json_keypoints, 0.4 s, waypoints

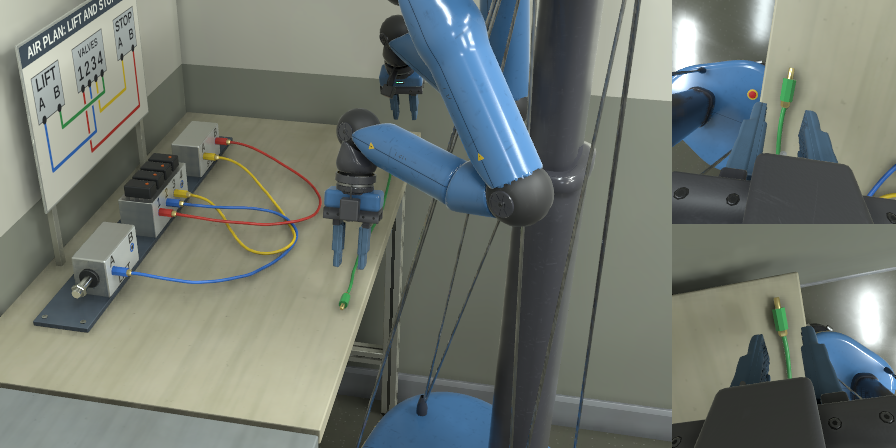R 309 -391 78, 0 -31 -95, -97 -22 7, 32. L 159 249 77, -6 29 -95, 97 22 0, 32. Base. Camera -397 1483 925, 37 -78 -50, -90 -43 0
{"right": {"points": [308.4, -353.3, 191.8, 334.0, -385.3, 76.1, 283.6, -396.7, 79.6]}, "left": {"points": [167.3, 213.7, 191.3, 184.7, 254.3, 76.8, 134.3, 242.8, 76.7]}, "base": [0.0, 0.0, 0.000]}

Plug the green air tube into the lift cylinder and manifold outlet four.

{"right": {"points": [312.2, -364.6, 131.9, 334.8, -397.4, 16.4, 290.3, -407.4, 19.6]}, "left": {"points": [168.4, 231.2, 131.5, 185.3, 272.0, 16.9, 134.9, 260.5, 17.0]}, "base": [-0.1, -0.1, 0.000]}
